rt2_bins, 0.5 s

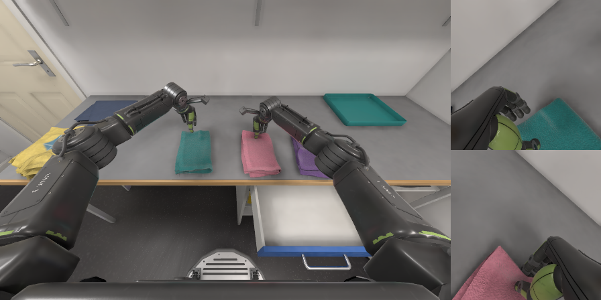R 675 -157 821, -16 1 -99, 99 -3 -16, 1, tips 15 29 124, 20 45 124, 3 46 124, -13 48 122, -28 49 110. L 667 159 880, -13 -1 -99, -99 -1 13, 44, tips 15 -17 124, 21 -76 126, 4 -77 126, -12 -77 121, -28 -79 109. Base. Head 0 49. Camera 102 0 1354, 66 0 -75, 0 -100 0

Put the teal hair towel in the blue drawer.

0 126 128 137 128 125 128 255 128 128 128 128 128 128 128 128 128 128 128 128 128 128 128 128 128 128 128 128 128 137 128 128 128 128 128 128 128 128 128 128 128 128 128 128 128 128 128 128 128 128
